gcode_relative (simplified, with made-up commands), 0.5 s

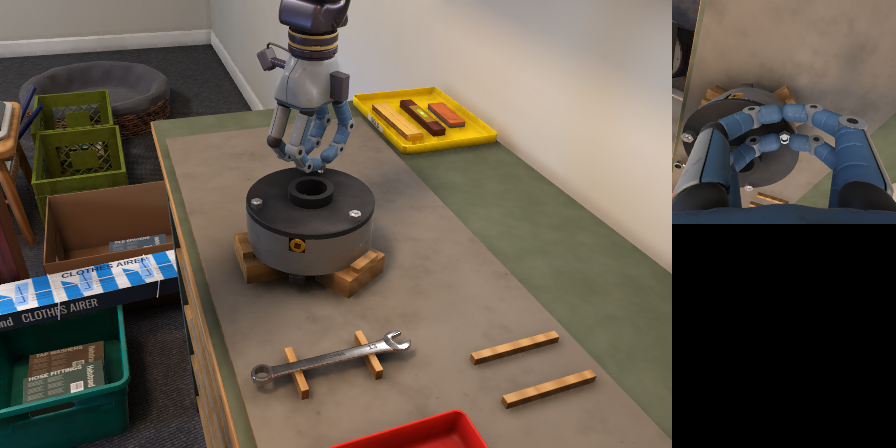R 846 286 107, 0 0 -100, 86 51 0, 0, tips 18 -8 131, 18 7 131, -18 12 130, -18 -12 131. Base. Camera 617 -377 483, 31 77 -56, 94 -35 4

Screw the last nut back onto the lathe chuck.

G91 G1 X10.8 Y1.4 Z-0.5 A0.0 B0.0 C-35.7 S0.4
M100 (thumb) 0.0 -0.1 -1.2
M100 (index) 0.0 -2.3 -2.0
M100 (middle) 0.0 -3.9 -0.5
M100 (ring) 0.0 4.2 -1.2
